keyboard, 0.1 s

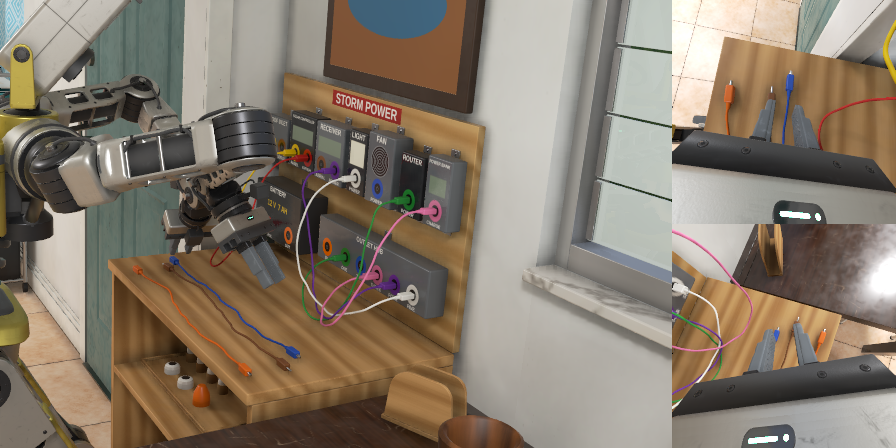R -73 515 1477, 56 77 -31, -48 -1 -88, 27. L -297 608 1899, -29 76 57, 89 0 45, 25. Base. Camera 665, 2 27 96, 100 -7 0

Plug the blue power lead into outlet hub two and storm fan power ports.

R> f14 w6 e4 L> a2 f4 w9 q1
